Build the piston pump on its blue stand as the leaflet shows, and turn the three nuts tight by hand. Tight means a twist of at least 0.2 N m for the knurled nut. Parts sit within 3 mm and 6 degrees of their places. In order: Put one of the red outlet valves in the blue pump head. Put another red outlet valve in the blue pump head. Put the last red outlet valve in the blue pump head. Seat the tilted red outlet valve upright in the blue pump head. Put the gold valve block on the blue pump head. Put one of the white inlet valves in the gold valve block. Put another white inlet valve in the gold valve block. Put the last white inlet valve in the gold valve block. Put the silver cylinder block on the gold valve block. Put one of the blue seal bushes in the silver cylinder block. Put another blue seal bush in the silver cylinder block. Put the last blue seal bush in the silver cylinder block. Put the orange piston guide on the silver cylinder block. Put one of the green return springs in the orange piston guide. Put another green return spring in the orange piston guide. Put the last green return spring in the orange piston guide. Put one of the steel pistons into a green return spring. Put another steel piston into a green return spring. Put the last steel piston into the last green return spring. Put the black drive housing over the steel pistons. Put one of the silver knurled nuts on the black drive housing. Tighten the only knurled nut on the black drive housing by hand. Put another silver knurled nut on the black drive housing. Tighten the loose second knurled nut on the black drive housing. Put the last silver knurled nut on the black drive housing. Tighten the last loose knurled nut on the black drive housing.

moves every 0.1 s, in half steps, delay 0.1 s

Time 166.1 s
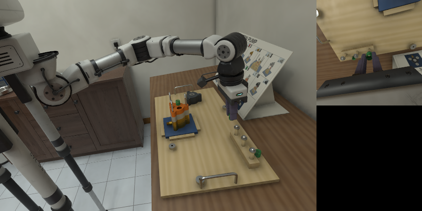C532 R549598372506600500494500600017e482546433

R397456563501500494500
R399454562501502494500
R399454562501502494500
R399454562501502494500
R399460562499502494500
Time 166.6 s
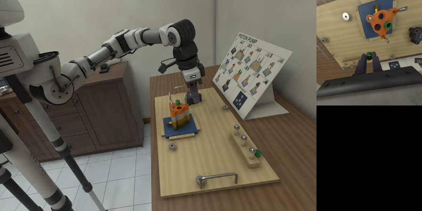C532 R524586389514599501495500600017e461540457

R406492554
R421526546500500498500
R452552528e448538530
R480560512
R496548501
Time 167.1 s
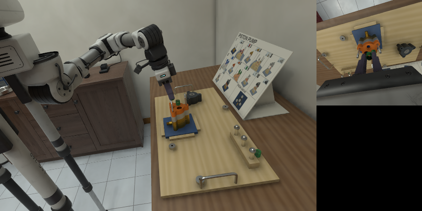C532 R505589400517598501496500600017e438543470

R500530500
R500512500
hold
hold
R500504498
R502508496498500498500
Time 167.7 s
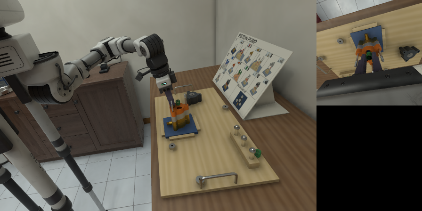C532 R505595400517599501496500600017e438546471

R502510498
R500508500500500500500
R498506500502500502500
R498504500501500506500
R498502500498500516500
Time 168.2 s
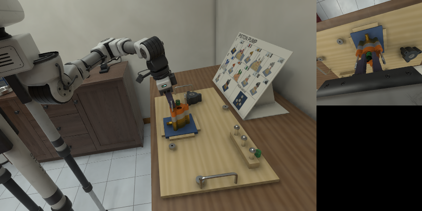C532 R505597400517598501496500600017e438547471

R500504500497500522500
R502504500499500520500
R502504500500500516500
hold
R502504500499500504500
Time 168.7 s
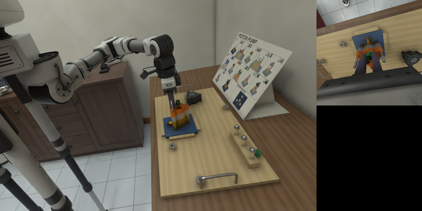C532 R505597400502600500496500600017e443547468

hold
hold
R500502500
R500500500498500500510
R500500500498500500505
